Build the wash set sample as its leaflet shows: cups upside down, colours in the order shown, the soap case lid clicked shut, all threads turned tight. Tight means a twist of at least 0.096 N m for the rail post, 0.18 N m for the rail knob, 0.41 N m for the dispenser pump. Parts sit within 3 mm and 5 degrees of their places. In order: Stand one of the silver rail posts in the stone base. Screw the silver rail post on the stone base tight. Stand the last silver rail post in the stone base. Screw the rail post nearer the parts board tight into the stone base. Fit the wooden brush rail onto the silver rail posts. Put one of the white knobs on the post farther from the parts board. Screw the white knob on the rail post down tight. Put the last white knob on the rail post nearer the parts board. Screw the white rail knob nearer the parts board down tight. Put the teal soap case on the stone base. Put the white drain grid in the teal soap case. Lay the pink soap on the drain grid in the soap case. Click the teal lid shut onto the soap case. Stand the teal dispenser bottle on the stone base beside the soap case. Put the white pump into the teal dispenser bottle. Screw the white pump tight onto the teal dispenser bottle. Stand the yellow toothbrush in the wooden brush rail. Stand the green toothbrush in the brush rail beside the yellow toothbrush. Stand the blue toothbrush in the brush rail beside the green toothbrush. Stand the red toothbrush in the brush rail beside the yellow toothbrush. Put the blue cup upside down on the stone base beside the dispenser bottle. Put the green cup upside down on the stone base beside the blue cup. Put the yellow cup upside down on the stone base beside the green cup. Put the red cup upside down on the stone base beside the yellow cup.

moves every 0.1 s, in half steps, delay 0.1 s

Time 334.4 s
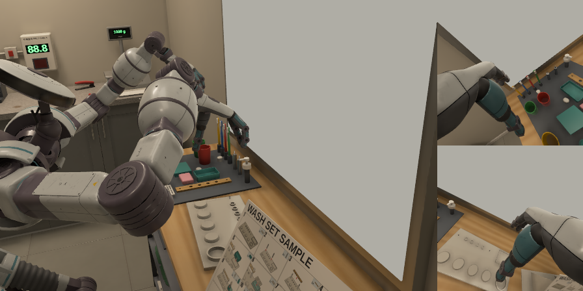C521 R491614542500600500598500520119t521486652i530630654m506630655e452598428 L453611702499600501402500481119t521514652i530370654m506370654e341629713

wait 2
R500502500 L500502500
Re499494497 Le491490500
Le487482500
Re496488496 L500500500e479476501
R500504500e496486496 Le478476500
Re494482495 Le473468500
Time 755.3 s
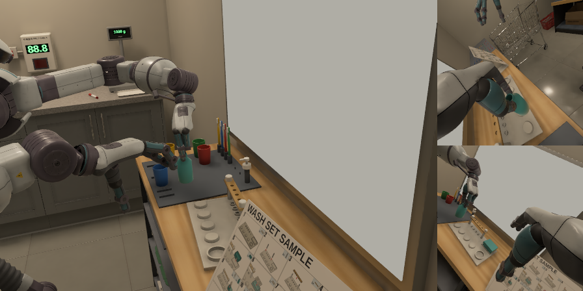C521 R450606463535588531566453559119t521486652i530630654m506630654e325582361 L459635568499600501488499599008t521461653i523421655m509445578e383578674

L545502399498502499500e567496425
L543500398e565496421
L542502400e562498418
L542500400499502497500e557498415
L543500398e552498412
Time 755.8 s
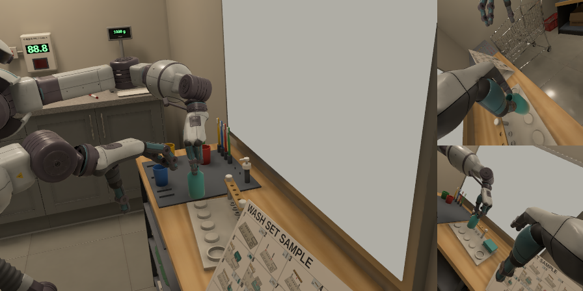C521 R450607463535588531566453559119t521486652i530630654m506630654e325582361 L471635541498600500490499599008t521461653i523421655m509445578e402577652

L542508400e548502410
L542526404501502498500e544516408
L538542416e534526419
L530558435e526532434
L520560458e516532457
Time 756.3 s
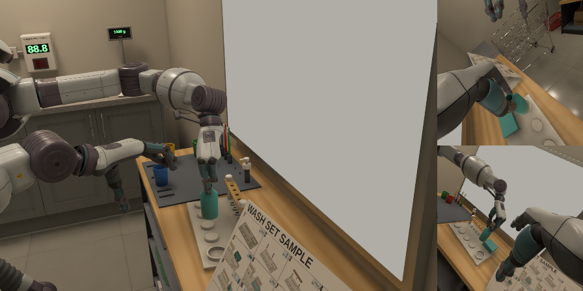C521 R450607463535588531566453559119t521486652i530630654m506630654e325582361 L482640514499600501492499600008t521461653i523421655m509445578e415580627

L511554479e508530477
L507544490e500524491
L503548495e502528492
L503548495e501526494
L502544496e500524496
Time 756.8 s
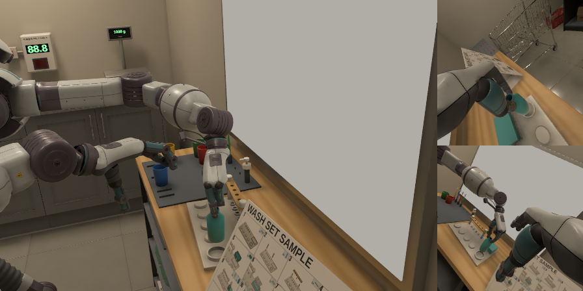C521 R450606463535588532566453559119t521486652i530630654m506630654e325582361 L485654507499600501492499600008t521461653i523421655m509445578e417588619

L501528498e499514497
hold
hold
hold
hold
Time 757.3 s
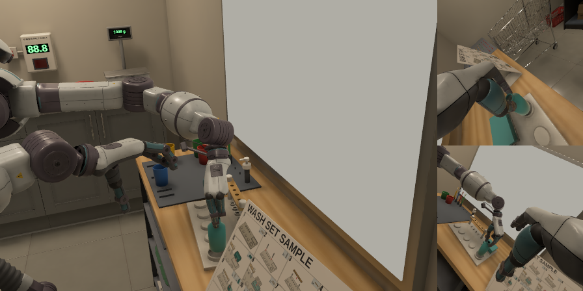C521 R450606463535588532566453559119t521486652i530630654m506630654e325582361 L485660507500600501492499600008t521461653i523421655m509445578e417591618

hold
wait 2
L500502500
L499504502497500501500
L499508502496502500500
L498508504496502500500
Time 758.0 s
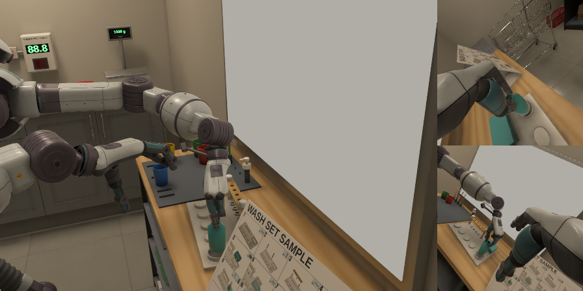C521 R450606463535588532566453559119t521486652i530630654m506630654e325582361 L485661507499600499492501600008t521461653i523421655m509445578e417592619

L497508501496500500500
L497508501
L497510501
L499510502
L500510500
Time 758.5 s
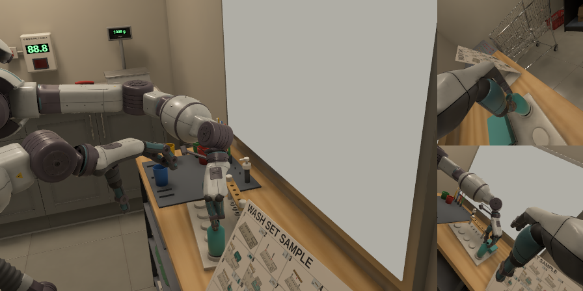C521 R450606463535588532566453559119t521486652i530630654m506630654e325582361 L485663507500600497492503600008t521461653i523421655m509445578e416595620

L500510500
L500510500
L500510500
L500510500498500499500
L501510498
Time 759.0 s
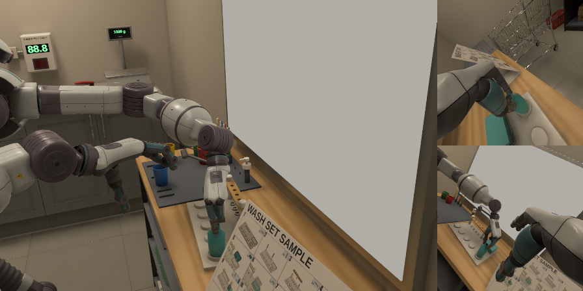C521 R450606463535588532566453559119t521486652i530630654m506630654e325582361 L485666507500600497492503600008t521461653i523421655m509445578e416597620

L500508500
hold
hold
L500500500
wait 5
Lt501491498i501510498
Lt500499500i500502500
Lt500501500i500499500
hold
Lt500501500
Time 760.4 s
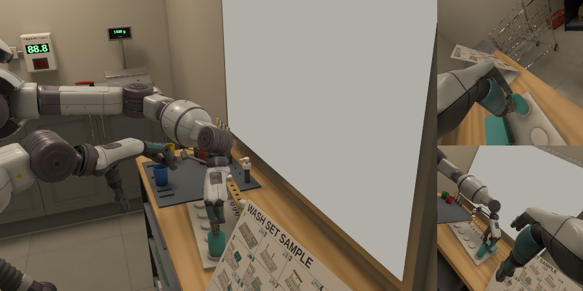C521 R450606463535588532566453559119t521486652i530630654m506630654e325582361 L485667507500600496492504600010t521463653i523420655m509445578e416598620

Li500499500
Lt500504500i499496500
Lt501509499i499492499m500501506
Lt500508500m500502509
Lm500502509
Li500499500m500500508
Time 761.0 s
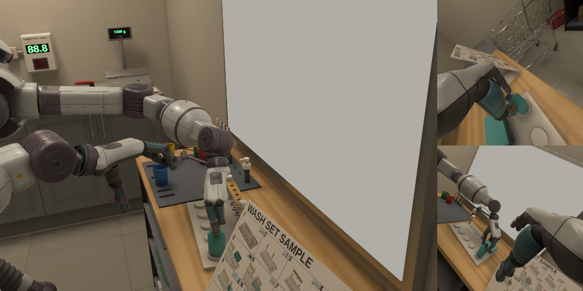C521 R450606463535588532566453559119t521486652i530630654m506630654e325582361 L485667507500600496492504600022t521471653i522412654m509446586e416598621

hold
L500496500m500499504
L500488500
L500478500
L501466503
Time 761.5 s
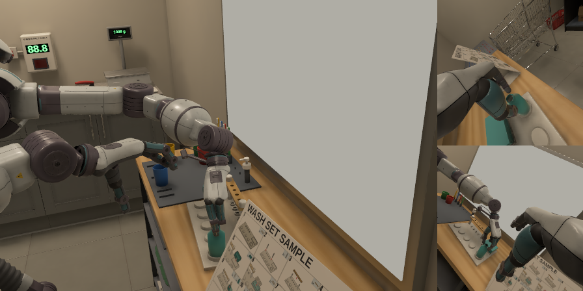C521 R450606463535588532566453559119t521486652i530630654m506630654e325582361 L485665507500600496492504600023t521472653i522411654m509446593e416597621

L502462505
L502470513500498500500
L506484528502496501500
L511490551502494501500e489488533
L514494571500492500500e484488548
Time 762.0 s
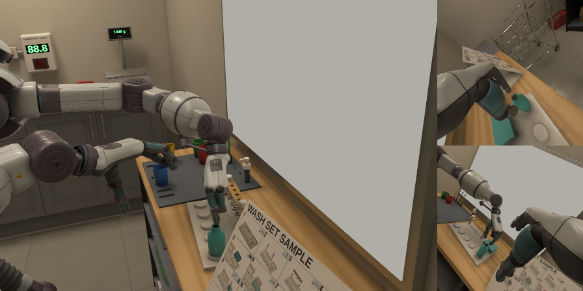C521 R450606463535588532566453559119t521486652i530630654m506630654e325582361 L486658512500600497490503599023t521472653i522411654m509446593e415594624

L518494589500490500500e478492558
L520494599499488502500e474496561
L522492603499488502500e472496562
L520494603502488501500e472496557
L520498603502488501500e471496555
